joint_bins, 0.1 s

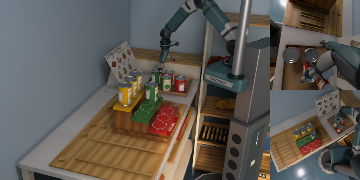R joints -6 41 99 40 -77, 546 21 187, -8 -60 -80, 10 79 -60, 96, tips 21 -13 123, 27 141 99, 4 146 110. Torso joints 805. Base. Camera -896 1641 969, 68 -61 -41, -67 -75 1

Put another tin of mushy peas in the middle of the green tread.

128 128 129 126 125 255 128 128 128 128 128 128 128 128 128 128 128 128 128
